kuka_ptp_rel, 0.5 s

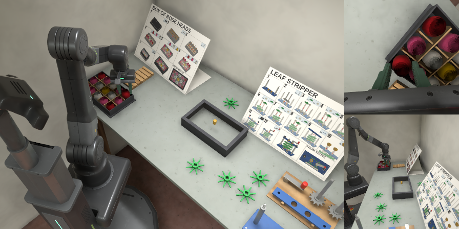R joints -7 23 103 0 54 -8, 450 -18 68, 0 0 -100, -25 97 0, 41. Torso joints 346. Base. Camera -513 -497 1151, 62 16 -77, 25 -97 0

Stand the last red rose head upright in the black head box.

PTP_REL {A1 0.04, A2 1.33, A3 0.68, A4 0.00, A5 -1.95, A6 -0.04}
GRIP(53.8)
